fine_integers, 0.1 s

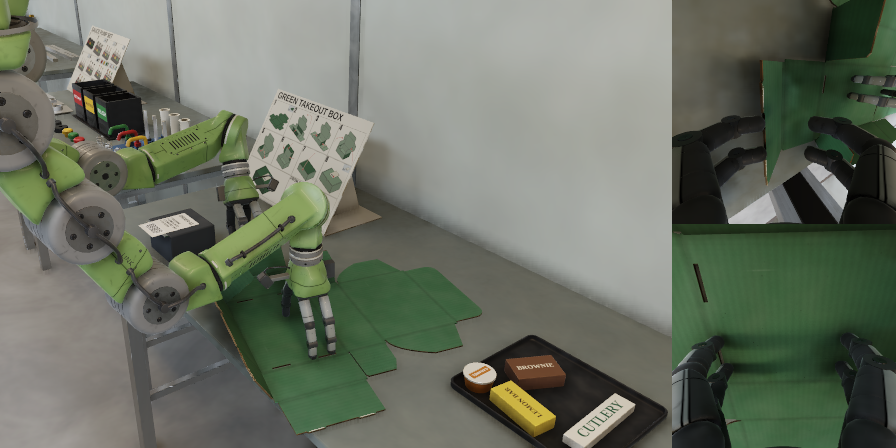R 517 -44 814, 2 1 -100, 0 100 1, 126, tips 19 -74 145, 18 71 146, -18 70 147, -18 -71 146. L 483 230 867, 0 -45 -89, 0 -89 45, 41, tips 18 31 130, 18 -26 128, -18 -26 128, -18 31 131. Base. Camera 151 -1023 1522, 36 83 -42, 92 -39 1
51744,-4356,81444,-24,31261,132,12610,1893,-7390,14495,1842,7140,14614,-1842,7047,14666,-1842,-7129,14649,48330,22992,86706,26711,-3,26,4134,1843,3107,13042,1842,-2627,12849,-1842,-2599,12843,-1842,3068,13068,0,0,0

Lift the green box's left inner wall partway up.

51297,-4589,79548,-167,31408,-22,11420,1805,-6917,14692,1842,6995,14697,-1842,6989,14748,-1842,-6924,14686,48406,23301,85783,26969,17,-56,4430,1843,3113,13041,1842,-2872,13114,-1842,-2942,13206,-1842,3065,13080,-3,-10,-2
